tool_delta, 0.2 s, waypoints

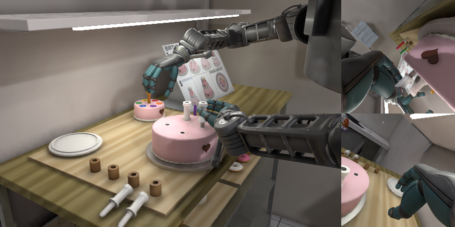R -36 271 956, -27 94 -22, -74 -35 -57, 50, tips 15 15 125, 21 79 126, 4 80 125, -12 80 122. L 98 284 793, -60 -4 80, -78 -21 -59, 14, tips 14 -31 124, 20 -61 125, 3 -59 125, -13 -55 122. Base. Camera 1288, 0 34 94, 100 0 0

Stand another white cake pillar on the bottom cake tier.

R500500499500500500499t500500500i500500500m500499500 L521496498500500499487t501480493i500509497m501506498r501503499 B500500500
